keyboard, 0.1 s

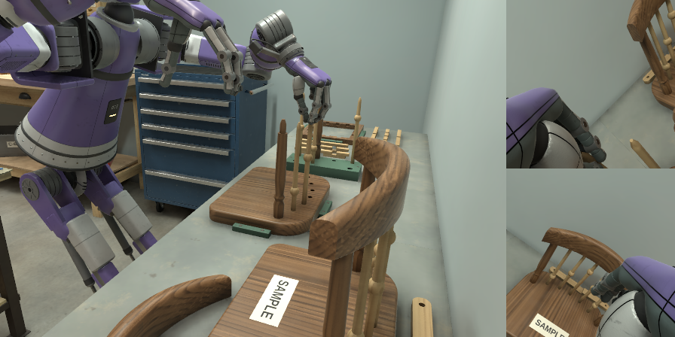R -78 80 583, 0 100 0, 93 0 -36, 96, tips 15 -12 123, 21 106 124, 4 106 125, -13 107 122. L 137 194 877, 6 100 -3, -81 7 59, 0, tips 15 -38 124, 24 -53 126, 6 -55 126, -11 -40 58. Base. Camera 448, 1 35 94, 100 -2 0

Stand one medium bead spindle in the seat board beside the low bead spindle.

L> f2 x1 ring 0 1 0
